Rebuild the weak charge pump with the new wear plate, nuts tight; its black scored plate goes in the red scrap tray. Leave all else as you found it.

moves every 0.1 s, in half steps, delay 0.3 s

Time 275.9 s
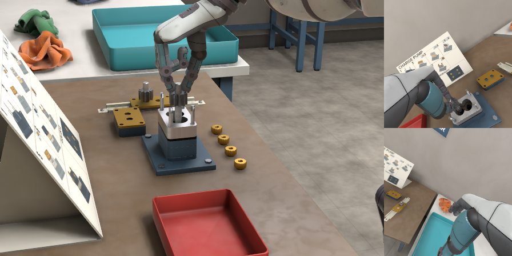C524 R517538702500600500401500488119t521486652i530630654m506630655e634481777 L497607546497600499597503524000t521458653i524429655m509445579e597542462

L487454558e453490531
L482480585e437502549
L482500598e429512562
L480502599e430512567
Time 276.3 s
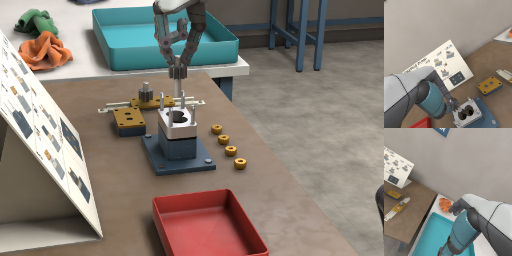C524 R517538701500600500401500488119t521486652i530630654m506630655e634481777 L496593552497600500597503524000t521458653i524429655m509445579e592536464

L481512596500498500500t503488496m500499499e434518569
L484526593e438524571
L483530592e445524573
L483532592e449524575
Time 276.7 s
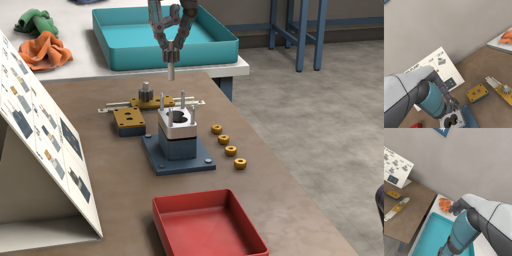C524 R517539702500600500401500488119t521486652i530630654m506630655e634481777 L493594570498600499597502524000t521458653i524429655m509445579e581538474

L483532592e452524575
L483534592e456526577
L483532592e459524580
L483530589501498502500e461522581
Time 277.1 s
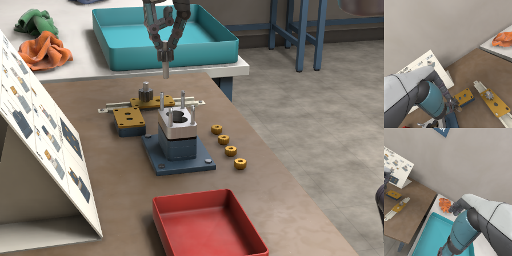C524 R517538702500600500401500488119t521486652i530630654m506630655e634481777 L489601591498600499597502524001t521458653i524429655m509444578e567544493

L487534581e468522576
L487534571e476522567
L489536551e486522551
L496546531e495526532
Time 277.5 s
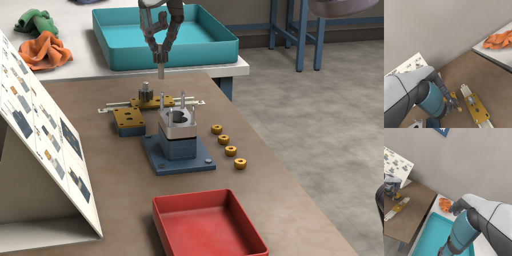C524 R517539702500600500401500488119t521486652i530630654m506630655e634481777 L486607608498600500597502525001t521458653i524429655m509444578e560548506

L500548510e502526516
L498538501e505520506
L500526497501498502500e505512504
L502520499500498500500
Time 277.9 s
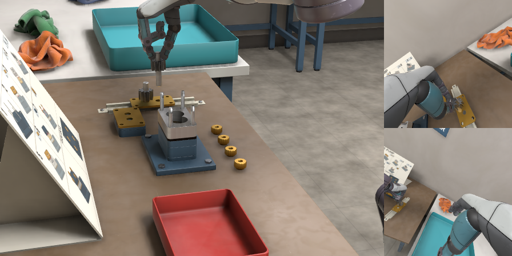C524 R517539702500600500401500488119t521486652i530630654m506630655e634481777 L484617618498600499597502525001t521458653i524429655m509444578e557554518

L500510500
hold
hold
hold
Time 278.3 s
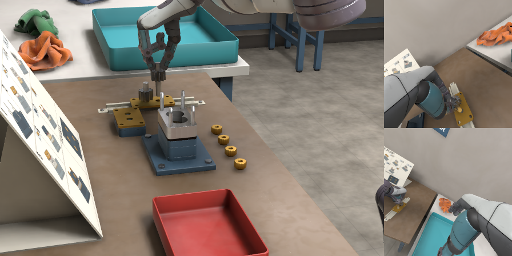C524 R517538702500600500401500488119t521486652i530630654m506630655e634481778 L484622617498600499596502526001t521458653i524429655m509444578e558556519

hold
L503502500502498503500
L503506500502498506500
L504508499
L502508499
L500512500
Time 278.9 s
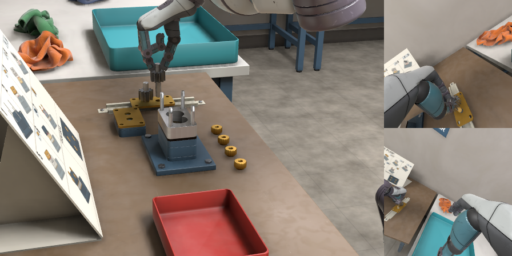C524 R517538702500600500401500488119t521486652i530630654m506630655e634481778 L484622617497600500596503527001t521458653i524429655m509444578e558556518

L500516500
L500516500
L500514500
L500510500
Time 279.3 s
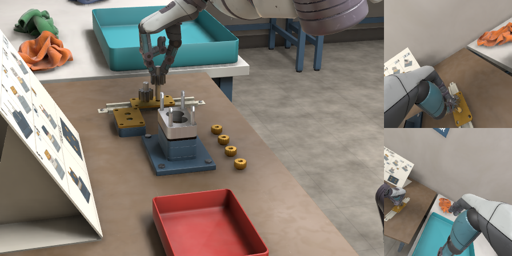C524 R517538702500600500401500488119t521486652i530630654m506630655e634481778 L484624617495600500596504527001t521458653i524429655m509444578e559558518

L500506500
hold
hold
L502502499t502491498i501509497
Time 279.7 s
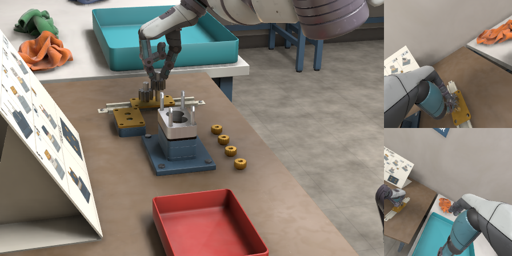C524 R517539702500600500401500488119t521486652i530630654m506630655e634481778 L484627617495600500596504527001t521458653i524429655m509444578e559560519

Lt501497499i501503499
L500500500t500501500i500499500
hold
Lt500501500i500499500
hold
Lt500503500i499497500
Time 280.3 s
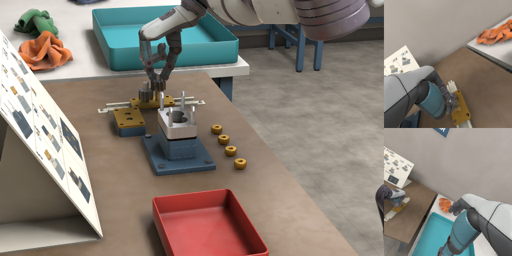C524 R517539702500600500401500488119t521486652i530630654m506630655e634481778 L484628617495600500596504527003t521459653i524427655m509444578e559560519

Lt501507500i499492500m500502503
Lt500506500m500501505
Lt500503500m500501510
Lt500499500
Lm500500504
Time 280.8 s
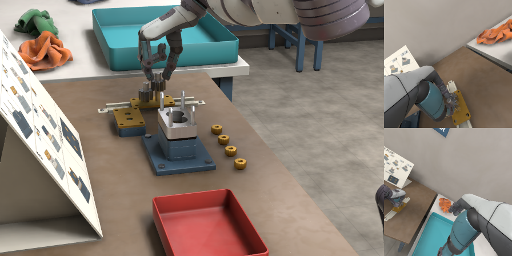C524 R517538702500600500401500488119t521486652i530630654m506630655e634481778 L484628617495600500596504527011t522465653i523421655m509446581e559560519

Lm500500503
Lm500500503
hold
Lm500500503
hold
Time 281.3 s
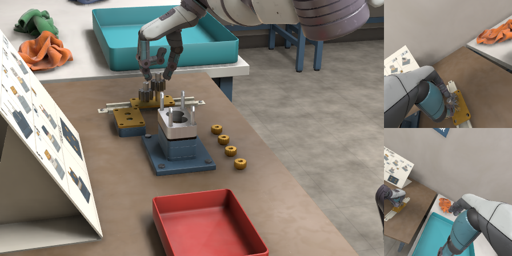C524 R517538702500600500401500488119t521486652i530630654m506630655e634481778 L484628617495600500596504527011t522464653i523419655m509446589e559560519

L500498500
L500488500
L500476500e492484496
L500460500e491476495
L500452500e491474495
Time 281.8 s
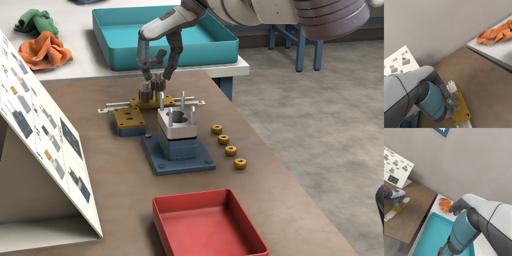C524 R517539702500600500401500488119t521486652i530630654m506630655e634481778 L484627617495600500596504527011t522464653i523419655m509446593e559560518

L500456500
L500470500
L500486500
L500494500
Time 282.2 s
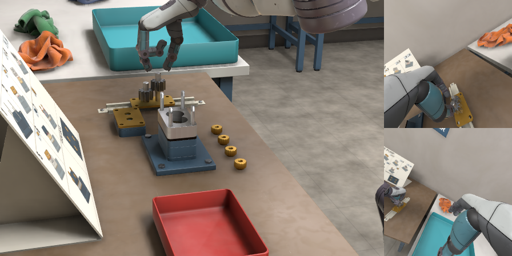C524 R517538702500600500401500488119t521486652i530630654m506630655e634481778 L484619617495600500596505527011t522464653i523419655m509446593e558555517

hold
hold
hold
Lt500505501i500493501m499500505
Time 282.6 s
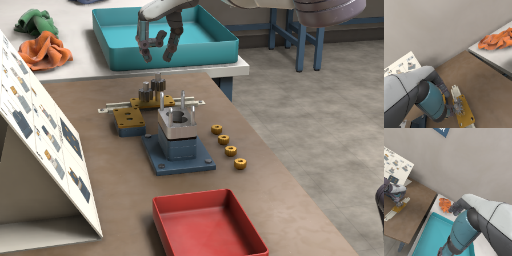C524 R517539702500600500401500488119t521486652i530630654m506630655e634481778 L484616617495600500596504527011t522464653i523419655m509446593e557554517

Lt499520503i500478502m498495525
Lt500537502i503464501m498467551
Lt500540498i506463497m499438552
Lt501529496i505476496m502439531
Li507488497m502457508
Lm502480500
